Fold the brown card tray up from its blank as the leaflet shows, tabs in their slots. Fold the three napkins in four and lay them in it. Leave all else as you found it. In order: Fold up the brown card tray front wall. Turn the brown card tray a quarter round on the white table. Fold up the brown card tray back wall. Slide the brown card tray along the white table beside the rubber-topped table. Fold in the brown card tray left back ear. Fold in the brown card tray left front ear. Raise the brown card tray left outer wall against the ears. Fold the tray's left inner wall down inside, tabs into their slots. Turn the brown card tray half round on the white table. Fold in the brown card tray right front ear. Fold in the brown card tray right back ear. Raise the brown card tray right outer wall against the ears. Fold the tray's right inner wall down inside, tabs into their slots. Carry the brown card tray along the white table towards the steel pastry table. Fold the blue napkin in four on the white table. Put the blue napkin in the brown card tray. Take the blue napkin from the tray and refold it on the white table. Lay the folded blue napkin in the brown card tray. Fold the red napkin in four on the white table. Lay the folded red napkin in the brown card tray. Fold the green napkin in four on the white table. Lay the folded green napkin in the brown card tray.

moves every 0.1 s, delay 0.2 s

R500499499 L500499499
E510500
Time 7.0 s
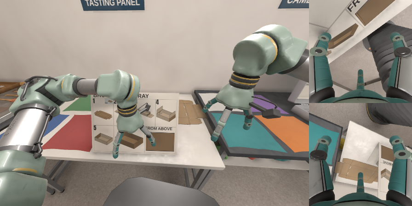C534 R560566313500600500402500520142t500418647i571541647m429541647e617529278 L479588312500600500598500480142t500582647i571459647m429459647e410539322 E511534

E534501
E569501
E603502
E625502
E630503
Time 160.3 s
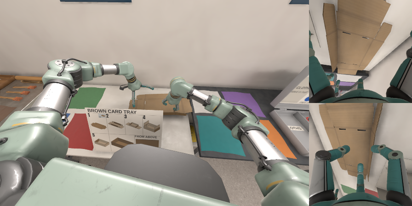C550 R530638361501596529446525420059t500462646i533519647m467519646e583586298 L472638384521598506428511569142t500609627i595445629m405445629e418554329 E512550

R489503498497512506500 L491490493492482491500e488498495
R488503497497512506500 L491490493492483491500
R489502498497512506500 L491490494493483492500
R489502498497512506500 L491491493492483492500
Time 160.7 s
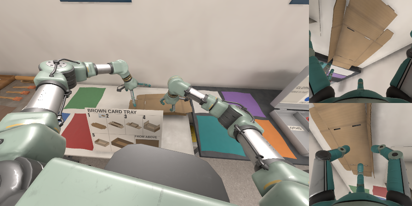C550 R526639361498597525432517429059t500462646i533519647m467519646e580586299 L469635383530595503418524551142t500609627i595445629m405445629e412554327 E512550

R489502498497512506500 L491491493492482492500
R489503498496512506500 L491490493492482491500
R489503498496512505500 L491491493492482491500
R489502498496512505500 L491490493492482491500
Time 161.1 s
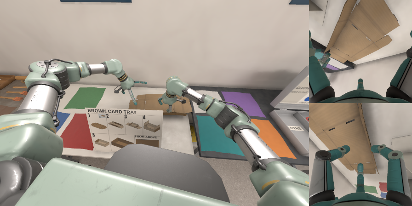C550 R522640361495597522422509438059t500462646i533519647m467519646e577587300 L466632381538592501412536531142t500609627i595445629m405445629e407553325 E512550

R488502498497512505500 L491491493492482491500
R491501498498509505500 L493492494494485493500
R495501498499506503500
L499496497
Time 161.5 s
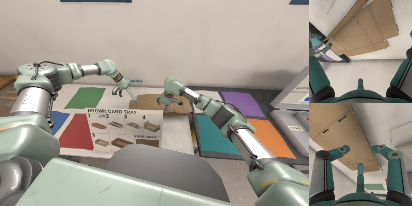C550 R518642361492598518414502450059t500462646i533519647m467519646e574587300 L464630379547588502412547509142t500609627i595445629m405445629e401553322 E512550

hold
hold
hold
hold
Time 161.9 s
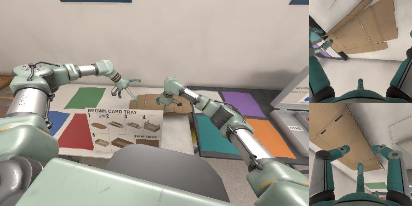C550 R517642361491598518412500453059t500462646i533519647m467519646e573588300 L463629379549587503413549503142t500609627i595445629m405445629e398553320 E512550

hold
R501497497
Re498503499
R502497497
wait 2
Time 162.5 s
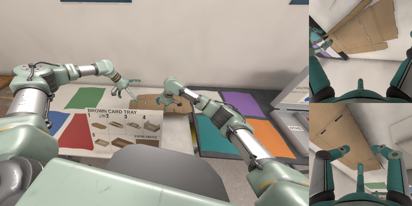C550 R517642360491598518412500453059t500462646i533519647m467519646e573588300 L463629379549587503413549504142t500609627i595445629m405445629e398553320 E512550

hold
R495507497
R489515495
R484523493501500501500
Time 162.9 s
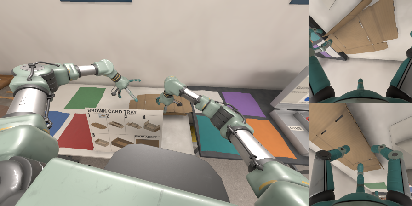C550 R517642360491598518412500453059t500462646i533519647m467519646e573588300 L463629379549587503413549504142t500609627i595445629m405445629e398553320 E512550

R484524493t500503500i496498500m503498500
R489523494t500510500m509495500
R494520496i496497500m504498500
R499517498t500504500i496497500m504498500
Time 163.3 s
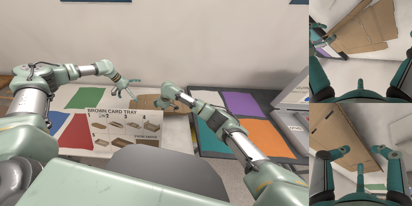C550 R512649359490598519412500453056t500464646i531518647m469518646e570592299 L463629379549587503413549504142t500609627i595445629m405445629e398553320 E512550

R501516499t500502500i496497500m503498500
R501516499t500502500i497499499m503498499
R501516498t500511497i487493495m514492495
R501511498t500504499i494497498m505497498
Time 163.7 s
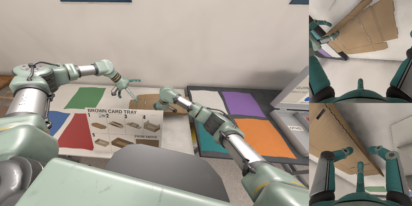C550 R511655359490598519412500453043t500471646i526515647m474515646e567595297 L463629379549587503413549504142t500609627i595445629m405445629e398553320 E512550

Rt500510496i486492495m513493495
Rt500494502i505503503m494504503
Rt500499502i503502503m497502503
Rt500499503i502501504m498501504
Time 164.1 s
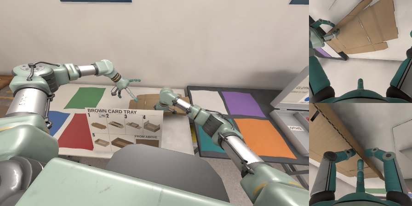C550 R511659359490598519412500453021t500480644i516509643m485509643e566597296 L463629379549587503413549504142t500609627i595445629m405445629e399553320 E512550

Ri498499501
Rt500504500i496498500m503498500
Rt500505500i495497500m505497500
Rt500505500
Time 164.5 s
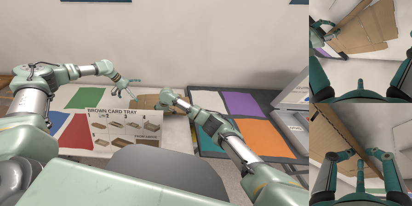C550 R511659359490598519412500453026t500479647i518511647m482511647e566597296 L463629379549587503413549504142t500609627i595445629m405445629e398553320 E512550

Rt500505500i496497500m504497500
Rt500505500i495497500m505497500
Rt500505500i495497500m505497500
Rt500505500i495497500m505497500
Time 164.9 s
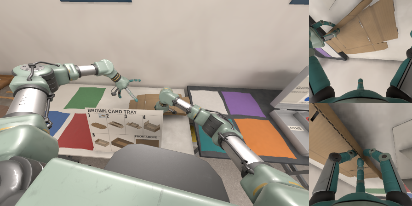C550 R511659359490598519412500453015t500485647i514508647m486508647e566597296 L463629379549587503413549504142t500609627i595445629m405445629e399553320 E512550

Rt500505500i495497500m505497500
Rt500505500i499499500m505497500
Rt500506500i499500499m505497500
Rt500505497i491495495m507496496
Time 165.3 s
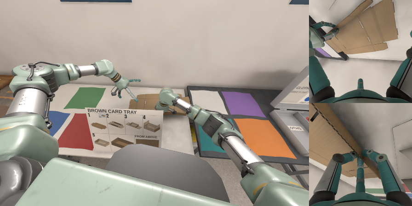C550 R511659359490598519412500453005t500490647i510506648m491505647e566597296 L463629379549587503413549504142t500609627i595445629m405445629e398553320 E512550

Rt500515490i477487485m519489485
Rt500524483i467481473m529483473
Rt500526481i465480468m532482469
Rm531483470
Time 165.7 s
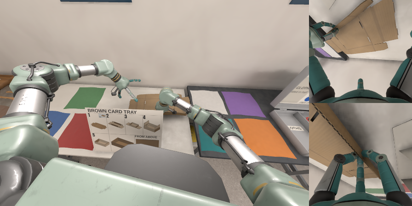C550 R511659359490598519412500453000t500493646i509505647m495502646e566597296 L463629379549587503413549504142t500609627i595445629m405445629e399553320 E512550

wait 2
Lt500499501i499501501m501500501
Lt500493507i494504506m506504506
Lt500484514i485509513m515509513
Lt500477516i479512515m521512515
Lt500480512i481511512m519511512
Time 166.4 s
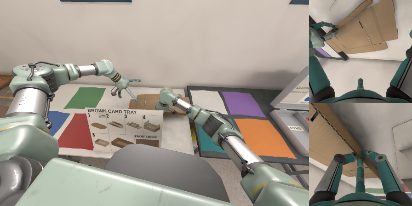C550 R511659359490598519412500453000t500494645i508505647m495502646e566597296 L463629379549587503413549504142t500607629i594446630m406446630e398553320 E512550

hold
Lt500495503
Rt500524482m530484471
Rt500523482
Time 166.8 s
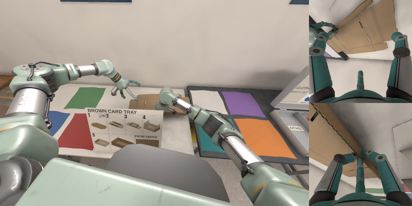C550 R511659359490598519412500453000t500494645i508505647m495502646e566598296 L463629379549587503413549504142t500583645i573458645m427458645e398553320 E512550

R501495500501500500500 Lt500492500i491505501m509505501
R503490501503500501500t500524482 Lt500488500i488506501m512507501
R504484503504501501500i466481469 Li489506500m511506500
R505481503505501502500 Lt500492499i491505499m509505499
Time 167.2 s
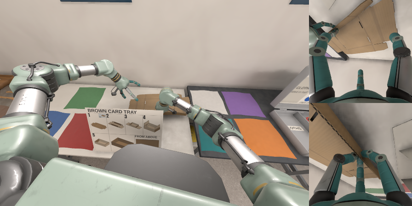C550 R511659359490598519412500453000t500493645i508504647m495502646e566597296 L463629379549587503413549504142t500580647i569460647m431460646e398553320 E512550

R505480503505501502500t500525483m531483471 Lt500494500i491505500m509505500
R506480503506501502500 Lt500495500i490506500m510506500
R507479503506501501500 Lt500494500i490506500m511506500
R509478503507501501500 Lt500493500i490506500m510506500
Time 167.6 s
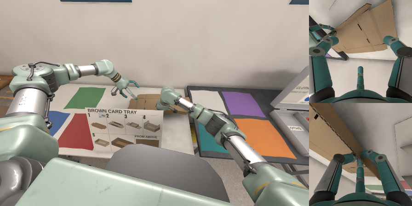C550 R512654360488596524412500453000t500493645i508505646m495502645e570597296 L463629379549587503413549504113t500567647i555468647m445468647e399553320 E512550

R510477502508501501500 Lt500492500i491505500m509505500
R512477501509501500500 Lt500491500i496503500m504503500
R512476501509501500500 Lt500491500i496502500m503502500
R513476501509501500500i468479470 Lt500491500i498501500
